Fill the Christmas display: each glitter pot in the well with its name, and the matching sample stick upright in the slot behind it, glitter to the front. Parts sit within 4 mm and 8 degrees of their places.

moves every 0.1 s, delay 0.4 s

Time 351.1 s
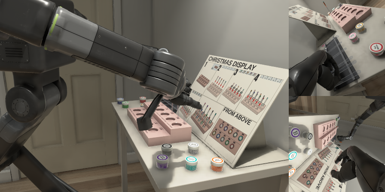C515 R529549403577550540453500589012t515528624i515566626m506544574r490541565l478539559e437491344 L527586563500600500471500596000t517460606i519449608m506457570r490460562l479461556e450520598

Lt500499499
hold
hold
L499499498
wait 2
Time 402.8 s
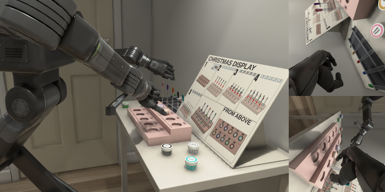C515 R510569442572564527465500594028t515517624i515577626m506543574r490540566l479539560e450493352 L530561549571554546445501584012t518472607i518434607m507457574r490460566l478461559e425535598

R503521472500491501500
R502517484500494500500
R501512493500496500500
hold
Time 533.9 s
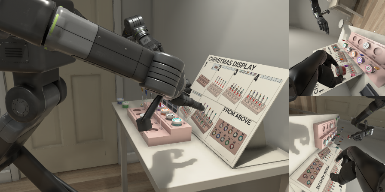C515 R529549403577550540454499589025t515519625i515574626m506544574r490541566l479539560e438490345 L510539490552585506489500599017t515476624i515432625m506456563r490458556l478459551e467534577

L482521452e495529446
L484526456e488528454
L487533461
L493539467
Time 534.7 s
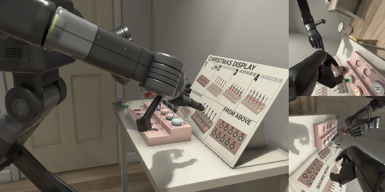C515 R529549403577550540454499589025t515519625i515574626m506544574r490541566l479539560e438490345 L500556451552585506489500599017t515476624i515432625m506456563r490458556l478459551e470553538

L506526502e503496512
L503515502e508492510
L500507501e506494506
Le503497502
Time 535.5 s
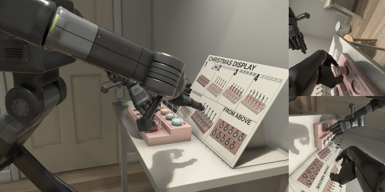C515 R529549403577550540454499589025t515519625i515574626m506544574r490541566l479539560e438490345 L504578446552585506489500599017t515476624i515432625m506456563r490458556l478459551e467556541

L499499503
hold
Lt499488498i502513497m500499500r500499499l500499500
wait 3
L499500501t502487497i502512497
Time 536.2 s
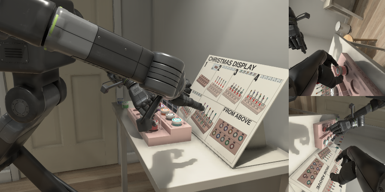C515 R529549403577550540454499589025t515519625i515574626m506544574r490541566l479539560e438490345 L503578446552585506489500599017t515476624i515432625m506456563r490458556l478459551e467556542

L499502501500500501500
L499504501e504496501
L500504501e506494503
L500505501e506494503
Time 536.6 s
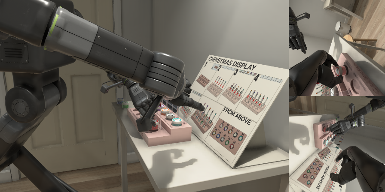C515 R529549403577550540454499589025t515519625i515574626m506544574r490541566l479539560e438490345 L503578446552585506489500599018t514476624i515432625m506455563r490457556l478458551e467556542

L499505501e503497502
L499504501e501498501
L499502501
L500501501
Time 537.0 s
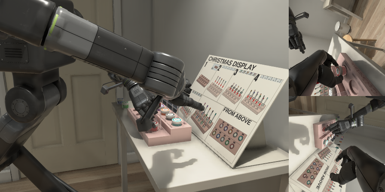C515 R529549403577550540454499589025t515519625i515574626m506544574r490541566l479539560e438490345 L504580446552585506489500599017t515476624i515432625m506455563r490457556l478458551e468554543

hold
L499499501
hold
hold
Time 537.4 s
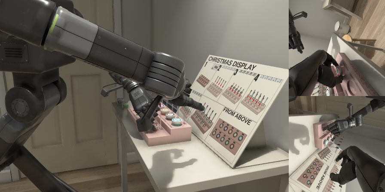C515 R529549403577550540454499589025t515519625i515574626m506544574r490541566l479539560e438490345 L503581446552585506489500599017t515476624i515432625m506455563r490457556l478458551e468553544

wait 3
L500499501t501489498i501510498
Lt501495499i501504499
Lt500501500i500499500
Li500499500
Lt500502500i500499500
Lt500502500i500498500
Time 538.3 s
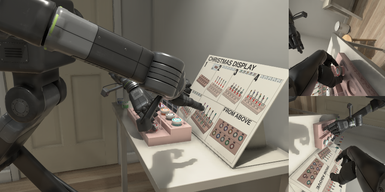C515 R529549403577550540454499589025t515519625i515574626m506544574r490541566l479539560e438490345 L503581446552586506489500599019t515476624i515431625m506455563r490457556l478458551e468554543

Lt500504500i500496500
hold
Lt500502500m500501505r500501502l500500502
Li500499500m500501506r500502506l501502505
Lm500500506r500501505l501504505
L498495501m500500506r500503505l501502505
L496491501500501500500t500501500i500498500m500501505r500502504l500500503e497503498
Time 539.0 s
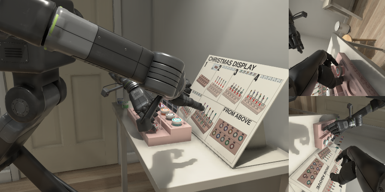C515 R529549403577550540454499589025t515519625i515574626m506544574r490541566l479539560e438490345 L504581446552586506489500599025t515481624i515427625m506455563r490457556l478458551e468554544

L492485505500504500500t500502500m500501504l500500503e494505501
L488482510500507500500i500498500e492505507
L486482520500511499500m500500501r500499501e489504519
L483487529500516499500r500499501e488499532
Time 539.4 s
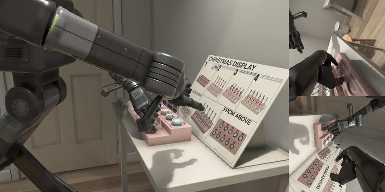C515 R529549403577550540454499589025t515519625i515574626m506544574r490541566l479539560e438490345 L503580446552585506489500599025t515481624i515426625m506456571r490460562l479461557e468554543

L482493537500519500500r500499501
L483497540500520500500
L483500542500520500500r500500501
L483501542500520501500
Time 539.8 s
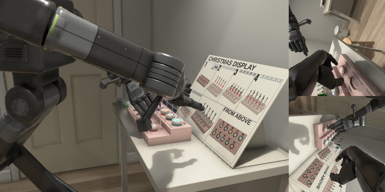C515 R529549403577550540454499589025t515519625i515574626m506544574r490541566l479539560e438490345 L499575450552585501499500600028t514483624i515424625m506457574r490461565l478461559e465555547

L484502542500521501500e491463551
L486502542500521500500e490460547
L487502542500520500500
L487502542500520501500
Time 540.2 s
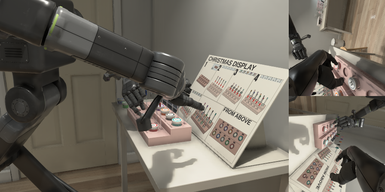C515 R529549403577550540454499589025t515519625i515574626m506544574r490541566l479539560e438490345 L492573465551585486526500597028t514483624i515424625m506457574r490460565l478461559e461549568

L488502543500520501500
L489502543500520501500
L490501542500520501500
L490501542500521500500
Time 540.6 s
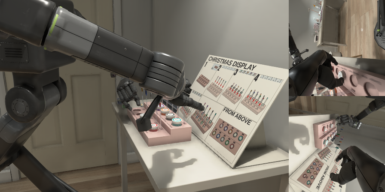C515 R529549403577550540454499589025t515519625i515574626m506544574r490541566l479539560e438490345 L485574484544585471556499583028t514483624i515424625m506457574r490460566l478461559e454530591

L491501543500521500500
L491502544501521501500
L493502544501520501500
L494503543500520500500
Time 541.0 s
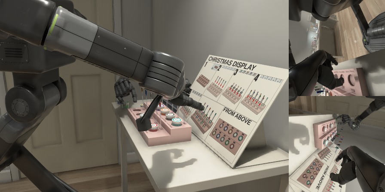C515 R529549403577550540454499589025t515519625i515574626m506544574r490541566l479539560e438490345 L480574500534585459577500564028t514483624i515424625m506457574r490460566l478461559e447519600

L495506541500520500500
L496510537501519501500
L498513529501516501500
L499512519501511500500
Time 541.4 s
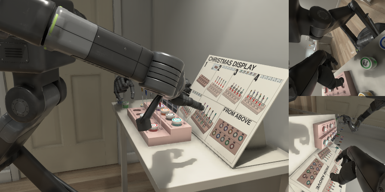C515 R529549403577550540454499589025t515519625i515574626m506544574r490541566l479539560e438490345 L475575518521585451592500539028t514483624i515424625m506457574r490460566l478461559e442512604

L499509510501507500500
hold
L500500501
hold
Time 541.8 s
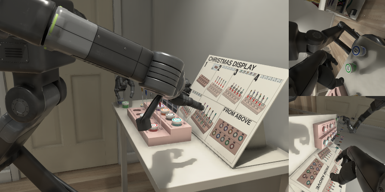C515 R528549403577550540454499589025t515519625i515574626m506544574r490541566l479539560e438490345 L474578530509585448599500517028t514483624i515424625m506457574r490460566l478461559e441512604

hold
hold
hold
L500500499
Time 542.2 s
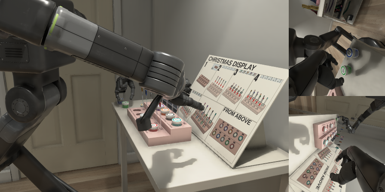C515 R529549403577550540454499589025t515519625i515574626m506544574r490541566l479539560e438490345 L473581533506585448599500510028t514483624i515424625m506457574r490460566l478461559e442513604

hold
L500500499
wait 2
L499503500
L499508501
L499511501
L500511500t501499500i500501500
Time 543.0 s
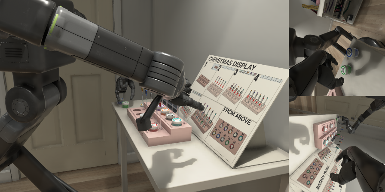C515 R529549403577550540454499589025t515519625i515574626m506544574r490541566l479539560e438490345 L474581533506585448599500511028t514483624i515424625m506457574r490460566l478461559e442513604

L500508500t501495499i501505499r500500499
L499505500t500499500i500501500r500499500
L499502500t500496500i500504500
Lt500501501i500498501r500500501
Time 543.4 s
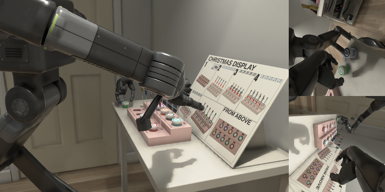C515 R529549403577550540454499589025t515519625i515574626m506544574r490541566l479539560e438490345 L473584533506585448599500511028t514483624i515424625m506457574r490460566l478461559e442515603

Li500499500
Lt500498500i500502500
Lt500494500i500506500
Li500505500
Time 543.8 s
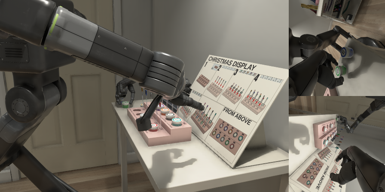C515 R529549403577550540454499589025t515519625i515574626m506544574r490541566l479539560e438490345 L473587533506585448599500511024t515480624i515426625m506457574r490460566l478461559e442515603

Lt500495500i500505500
Lt500499499i500503499
Lt500494498i500508498m500500499r500500498l501500499
Lt501489497i501512497m500500497r500500497l501500497
Lt501486497i501512497
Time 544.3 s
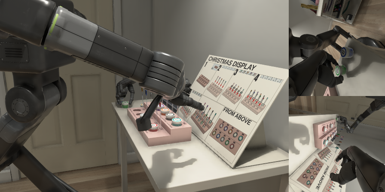C515 R529549403577550540454499589025t515519625i515574626m506544574r490541566l479539560e438490345 L473587533506585448599500511018t515476625i515430626m506457574r490460566l478461559e442515603

Lm500500497r500500497
L500495500i502512497m500500497r500500497l501499498
L500490499500499500500m500500497l501499498
L500483497500497500500m500500497r500500497l501499498
L500478492500494500500m500500497r500500497l500500498
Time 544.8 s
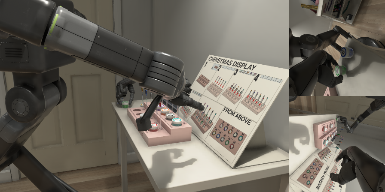C515 R529549403577550540454499589025t515519625i515574626m506544574r490541566l479539560e438490345 L473587533506585448599500511016t515475624i515432625m507456571r490460563l479461557e442515603

L502476482500490500500
L504478472500486500500m500500497r500499497l500500498
L505483463500483500500
L507487456499481500500
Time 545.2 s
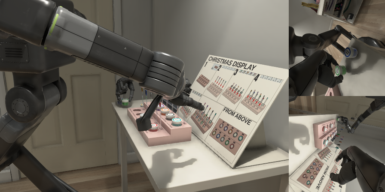C515 R529549403577550540454499589025t515519625i515574626m506544574r490541566l479539560e438490345 L474581531508585448599500515016t515475624i515432625m507456567r490460560l479460554e441513604

L508490453499480500500m500499498r499499499l500499499
L509492453499479500500
L510493453500479500500
L511493452500480499500r500499499l500499499e521518483
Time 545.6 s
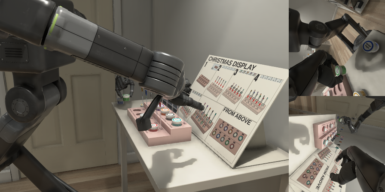C515 R529549403577550540454499589025t515519625i515574626m506544574r490541566l479539560e438490345 L476574517519585452593500537016t515475624i515432625m507456564r490459557l479460552e443514603

L512493452499480499500
L512493453499479499500
L513494453499479500500
L515495454500480500500
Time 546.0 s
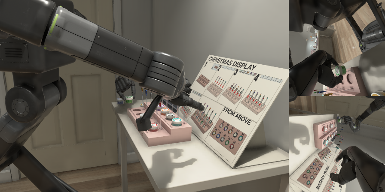C515 R529549403577550540454499589025t515519625i515574626m506544574r490541566l479539560e438490345 L481571498532586460578500562017t515475624i515432625m507455563r490459557l478459551e450521597

L517496454500480499500
L519498456500480499500
L520503461499480499500
L520508468500482499500
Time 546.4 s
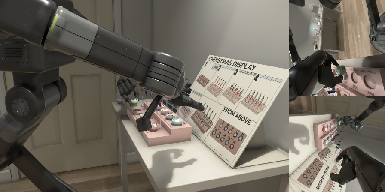C515 R529549403577550540454499589025t515519625i515574626m506544574r490541566l479539560e438490345 L487569479542586470557500582017t515475624i515432625m507455563r490458556l478458551e461531585

L516515478500486499500
L512519488500490499500e498514483
L507519496
L503515500500498499500
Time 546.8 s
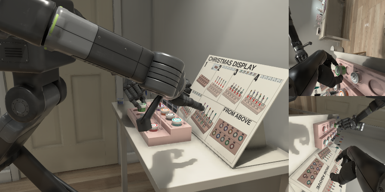C515 R529549403577550540454499589025t515519625i515574626m506544574r490541566l479539560e438490345 L495569464548585481536501593017t515475624i515432625m507455563r490458556l478458551e467540571

L500509502
hold
hold
L500499501
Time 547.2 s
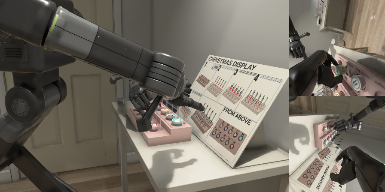C515 R529549403577550540454499589025t515519625i515574626m506544574r490541566l479539560e438490345 L500577460551585487524500597017t515475624i515432625m507455563r490458556l478458551e466547563

hold
L500500501
L501501501
L501503502
L500504502500499501500
L499505501
